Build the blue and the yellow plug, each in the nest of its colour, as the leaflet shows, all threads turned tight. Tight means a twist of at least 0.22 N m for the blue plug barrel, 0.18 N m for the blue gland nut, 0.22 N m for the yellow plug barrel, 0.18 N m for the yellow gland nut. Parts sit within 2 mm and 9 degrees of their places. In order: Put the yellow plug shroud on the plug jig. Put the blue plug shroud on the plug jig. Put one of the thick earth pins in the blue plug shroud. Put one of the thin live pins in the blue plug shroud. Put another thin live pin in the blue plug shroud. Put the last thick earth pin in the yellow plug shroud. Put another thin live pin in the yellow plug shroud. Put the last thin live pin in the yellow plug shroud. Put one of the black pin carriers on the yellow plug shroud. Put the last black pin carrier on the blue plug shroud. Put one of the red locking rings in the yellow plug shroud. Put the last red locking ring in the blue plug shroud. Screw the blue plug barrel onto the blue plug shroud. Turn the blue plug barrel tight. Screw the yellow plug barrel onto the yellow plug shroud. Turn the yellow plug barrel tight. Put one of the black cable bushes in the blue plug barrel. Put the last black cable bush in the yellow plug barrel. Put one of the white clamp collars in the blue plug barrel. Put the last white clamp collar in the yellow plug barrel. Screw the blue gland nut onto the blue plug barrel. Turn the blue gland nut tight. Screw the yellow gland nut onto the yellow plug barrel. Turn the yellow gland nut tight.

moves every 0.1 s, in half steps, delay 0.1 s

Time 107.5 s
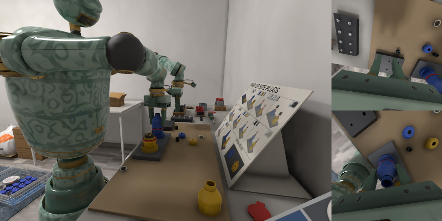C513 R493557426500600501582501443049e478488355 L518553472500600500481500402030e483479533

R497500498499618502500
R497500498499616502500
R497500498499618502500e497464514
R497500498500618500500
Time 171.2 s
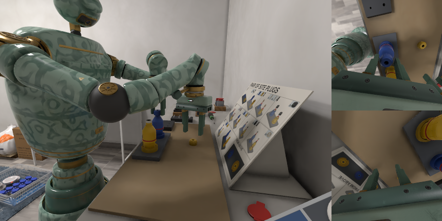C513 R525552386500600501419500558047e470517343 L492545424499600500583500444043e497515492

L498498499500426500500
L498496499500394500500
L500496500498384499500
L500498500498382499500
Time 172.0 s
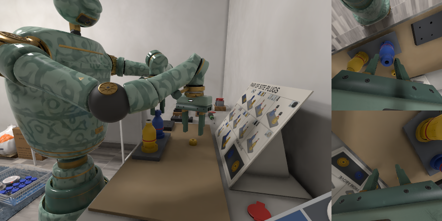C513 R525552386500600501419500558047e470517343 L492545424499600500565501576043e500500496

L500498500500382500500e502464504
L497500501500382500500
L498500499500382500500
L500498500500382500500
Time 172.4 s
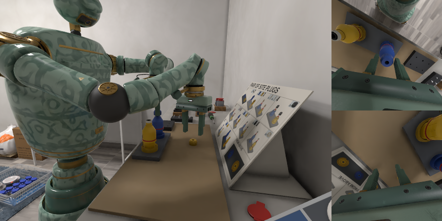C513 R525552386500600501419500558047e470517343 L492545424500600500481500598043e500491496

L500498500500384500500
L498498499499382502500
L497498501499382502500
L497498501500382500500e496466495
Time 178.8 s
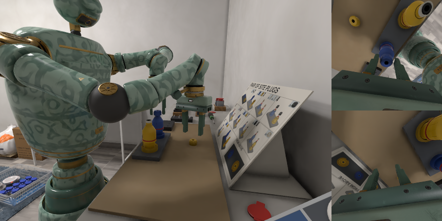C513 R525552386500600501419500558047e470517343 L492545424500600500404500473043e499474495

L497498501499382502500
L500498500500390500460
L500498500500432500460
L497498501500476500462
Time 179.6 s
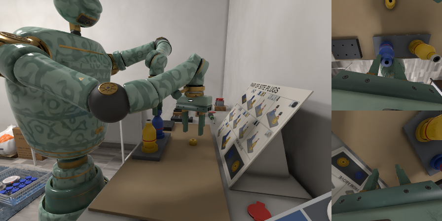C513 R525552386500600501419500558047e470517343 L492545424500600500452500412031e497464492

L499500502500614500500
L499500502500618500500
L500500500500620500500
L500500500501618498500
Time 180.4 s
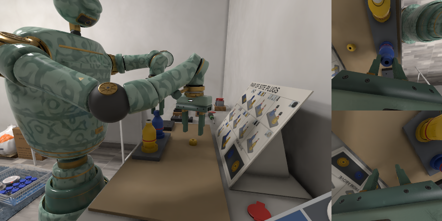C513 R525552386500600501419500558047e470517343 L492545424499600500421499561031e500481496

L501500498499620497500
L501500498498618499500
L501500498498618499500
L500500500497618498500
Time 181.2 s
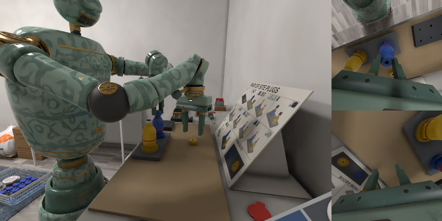C513 R525552386500600501419500558047e470517343 L492545424500600501576500565031e500499496

L498502499497618501500
L498502499497618501500
L498502499500618500500
L498502499500612500500
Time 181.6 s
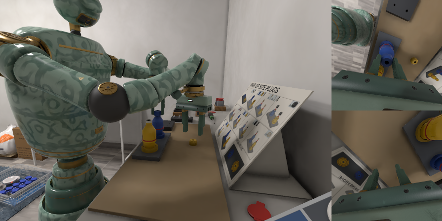C513 R525552386500600501419500558047e470517343 L492545424500600500598500482031e498508494

L498502499500570500500e491530492
hold
hold
hold
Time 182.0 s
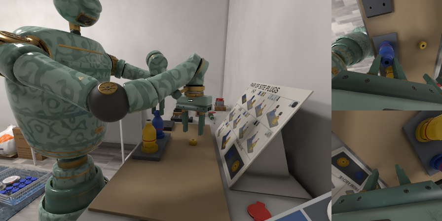C513 R525552386500600501419500558047e470517343 L492545424500600500582500443031e497513493

L500502500500500500511
hold
hold
L497498501
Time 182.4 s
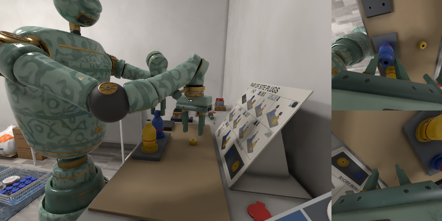C513 R525552386500600501419500558047e470517343 L493546424500600500582500443042e497514493

L497498501500492500500
L497498501500452500500
L498498499500408500500
L500498500500386500500e510462510
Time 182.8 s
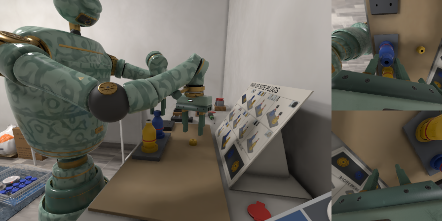C513 R525552386500600501419500558047e470517343 L492546424500600500593500464042e497512493

L500498500500382500500
L498498499497384501500
L498498499498386499500
L499498502500384500500e505462507
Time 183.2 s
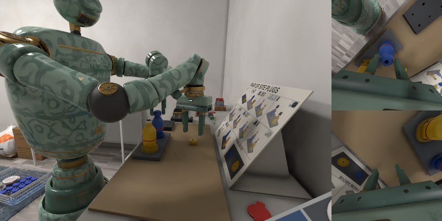C513 R525552386500600501419500558047e470517343 L492546424500600499587501549042e499503495

L499498502500384500500
L498498499499382502500
L498498499499384502500
L498498499500386500500
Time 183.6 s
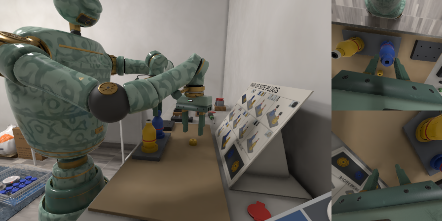C513 R525552386500600501419500558047e470517343 L492545424499600500518501598042e500494496

L499498502500384500500e500466500
L497498501500384500500
L498498499500386500500
L498498499500386500500
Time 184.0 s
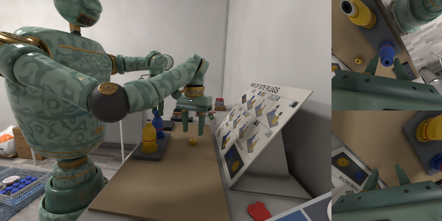C513 R525552386500600501419500558047e470517343 L492545424500600500437500577042e500486496

L498498499499384502500
L499500502499384502500
L499500502500384500500
L498498499500384500500
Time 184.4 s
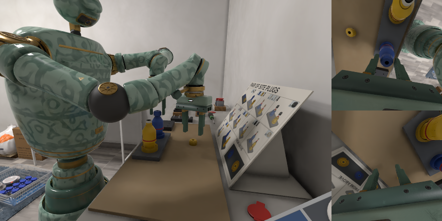C513 R525552386500600501419500558047e470517343 L492546424500600500400500502042e499477495

L498498499499384502500
L498498499499386502500
L500498500500394500460e493470489
L500498500500432500460
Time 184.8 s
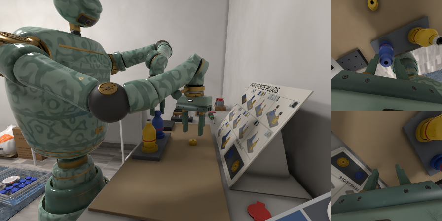C513 R525552386500600501419500558047e470517343 L492546424500600500434499425042e498468493

L497498501500476500468
hold
L498498499500508500500
L500498500500548500500
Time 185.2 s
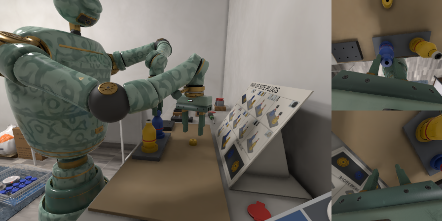C513 R525552386500600501419500558047e470517343 L492545424500600500449500414031e497466492

L499500502500590500500
L499500502500608500500
L499500502500612500500
L500500500501612498500
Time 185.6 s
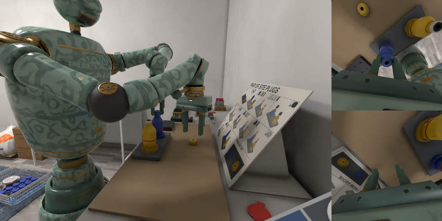C513 R525552386500600501419500558047e470517343 L492546424499600499408499461031e498471494

L500500500501614498500
L500500500501612498500
L502500501499612497500
L502500501498612499500
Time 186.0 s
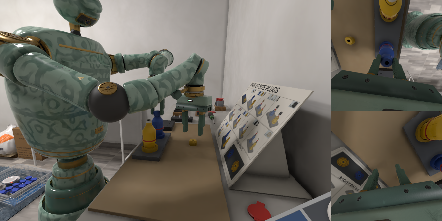C513 R525552386500600501419500558047e470517343 L492546424499600500410499544031e500479495

L500500500498612499500
L501500498499612497500
L501500498499612497500e501544503
L501500498498612499500
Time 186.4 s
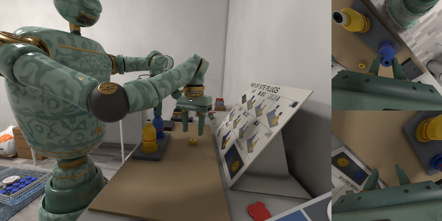C513 R525552386500600501419500558047e470517343 L492546424499600501473499596031e500487496

L500500500497612498500
L498500499497612498500
L498500499498614499500
L499500497500612500500e496546495
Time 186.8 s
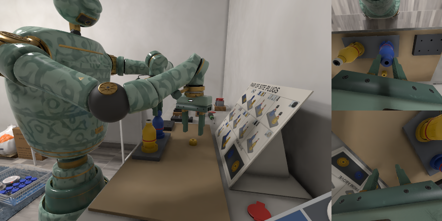C513 R525552386500600501419500558047e470517343 L492546424500600500553500585031e500496496

L499500497500604500500
L498500499498566499500
L498500499497524501500
hold
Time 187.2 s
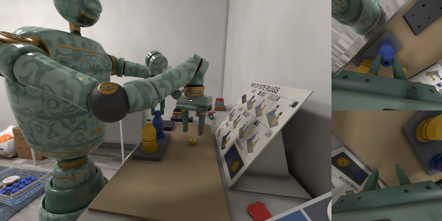C513 R525552386500600501419500558047e470517343 L492546424500600500592500540031e499503495

L498500499
L498500499500506500500
L498500499500524500500
L498500499500544500500
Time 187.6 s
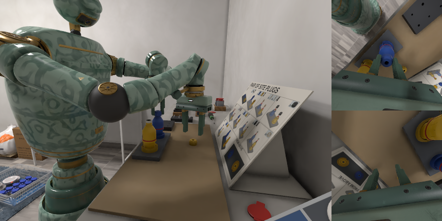C513 R525552386500600501419500558047e470517343 L492546424500600500593500536031e499503495

L498500499500552500500
L498500499500556500500
L500500500500558500500
L499500502500558500500
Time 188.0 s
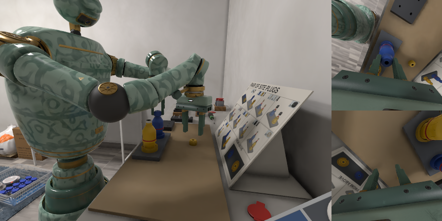C513 R525552386500600501419500558047e470517343 L492546424500600500600500500032e499506495

L499500502500556500500
L498500499501556498500e495526493
L498500499501554498500
L498500499500552500500
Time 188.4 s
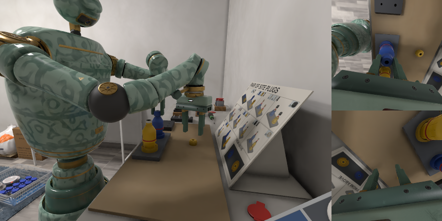C513 R525552386500600501419500558047e470517343 L492546424499600500592501461032e498511494

L500500500500534500500
hold
hold
L500500500499502497511
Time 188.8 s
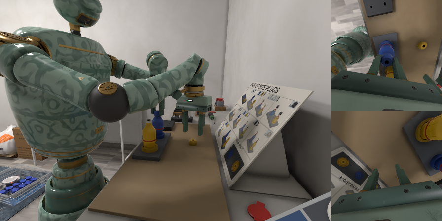C513 R525552386500600501419500558047e470517343 L492546424499600500583501445032e497513493

hold
L499500502500502500500
hold
R499500502 L498496499
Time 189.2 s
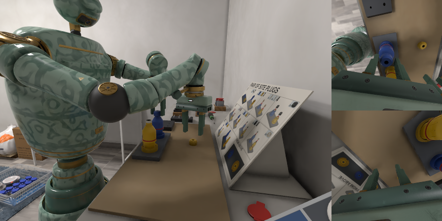C513 R525552386500600501419500558047e470517343 L492546424499600500583500444043e497513493

R501506514 L498484499
R506514531 L501466503
R511528557 L506438517500494500500
R515542580 L511420536500484500500
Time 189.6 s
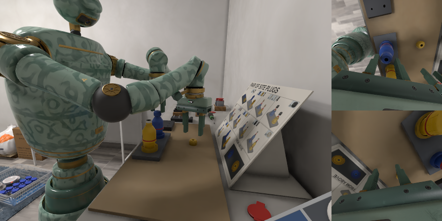C513 R527555391500600501419500558047e471518346 L493541424499600500583501444043e498510493

R515548591 L521430565500472500500
R514546589 L528454588500464500500
R512534569 L533478595500460500500
R508522543 L534492590500462500500e467496587
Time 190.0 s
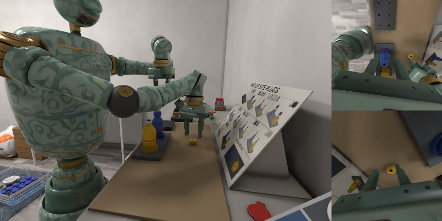C513 R530565409499600500419499558047e472520364 L498528439500600500593500464043e498496506

R504510518 L522498566500472500500
L513500542500482500500
L505500519
L501500505503498499500
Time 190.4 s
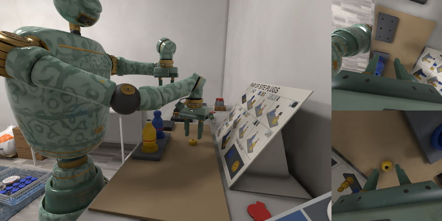C513 R530567413500600501419500558047e472519370 L503528452500600499598500482043e492495521

hold
hold
R499522502
R499542502
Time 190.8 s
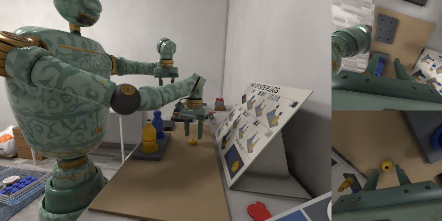C513 R531567413500600501419500558047e472520370 L503528452500600500598500482043e492495521

R500536500
R500518500
L498498499
R498500499500500500460
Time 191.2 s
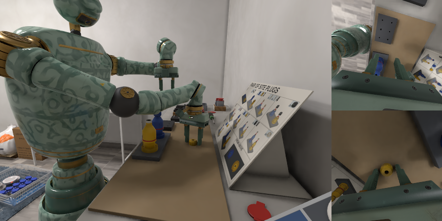C513 R530574413500600501419500558047e471522371 L503528452500600500598500482043e492495521

R500498500500500500460
R500498500500500500468
hold
R497496498
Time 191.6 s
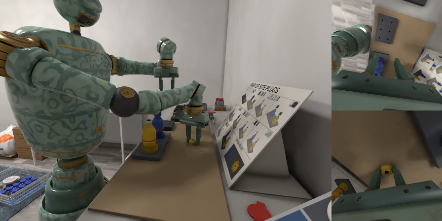C513 R531574413500600501419500558032e471522371 L503528452500600500598500482043e492495521

R488486493500494500500
R476470489500488500500
R455442481500478500500
R435420472499468502500
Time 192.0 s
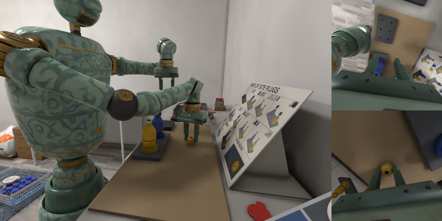C513 R527569412500600501415500553032e471523367 L503528452500600500598500482043e492495521

R422410467499460502500
R417406464499458502500e510444402
R412406461500456504500e511418400
R410410460499456506500
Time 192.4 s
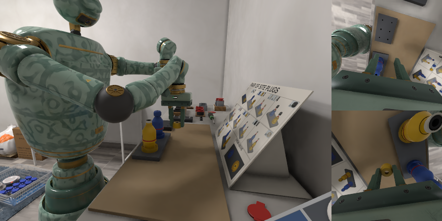C513 R511550404502600501403502526032e471519349 L503528452500600500598500482043e492495521

R412424461500456504500e494424425
R415444463498458503500e487436433
R428472468498464503500
R445500476501472503500
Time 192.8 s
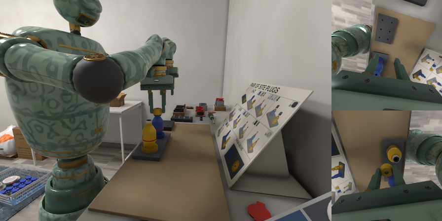C513 R492536396501600500400501495032e470504332 L503528452500600500598500482043e492495521

R467518486501484503500
R485524494499492502500
R496516500
hold
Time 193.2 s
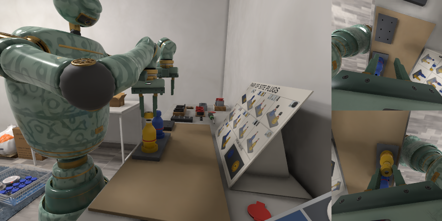C513 R487539393500600501401500484032e467506327 L503528452500600500598500482043e492495521

hold
hold
R498504499
R498510499
R498514499
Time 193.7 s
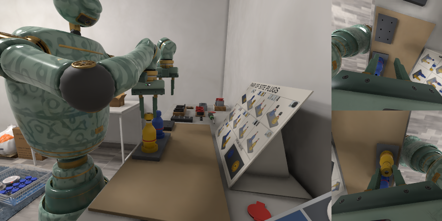C513 R486540393500600501401500484032e467507327 L503528452500600500598500482043e492495521

R500516500
R500516500
R499512502
R497506501
